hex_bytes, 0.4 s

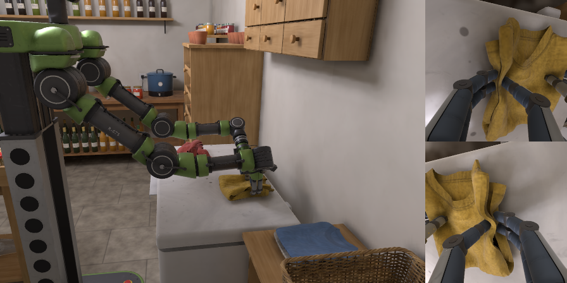R 177 595 1125, 5 96 29, 18 27 -95, 1, tips 0 -14 146, 12 3 147, -12 5 147. L 158 595 1256, 13 96 -26, 12 -28 -95, 3, tips 0 15 146, 12 -4 148, -12 -6 147. Base. Camera 1484, 0 32 95, 100 -1 0

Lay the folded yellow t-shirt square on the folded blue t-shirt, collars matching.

7FE7ED7C77E28127F8FFF8008008008008008008008008007FD8107BF82E812811FFF800800800800800800800800800800800800
